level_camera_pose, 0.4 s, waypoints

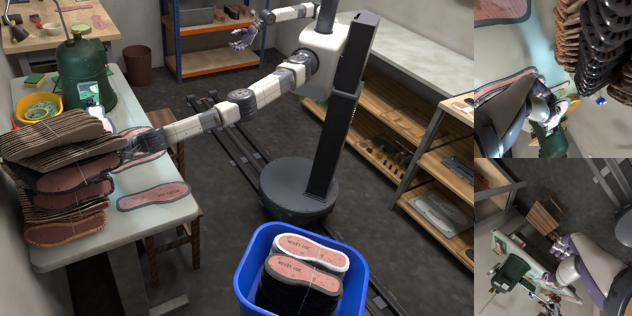R 22 781 1878, -85 -2 -52, -9 99 11, 47, tips 15 16 124, 21 78 126, 4 78 126, -13 78 122, -28 80 109. L -408 801 984, -88 -12 47, 15 -99 4, 0, tips 16 -34 124, 20 -50 125, 4 -48 126, -13 -47 122, -28 -49 109. Base. Camera 1706, 4 65 76, 100 -6 0
R505695720415498448491599511047t500500500i500500500m500500500r500500500l500500500 L398700496412488547515401504000t500500500i500500500m500500500r500500500l500500500 B500500500

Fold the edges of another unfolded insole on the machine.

R506695719415498448492599511047r500499500 Lt500487496i500506498m501506497
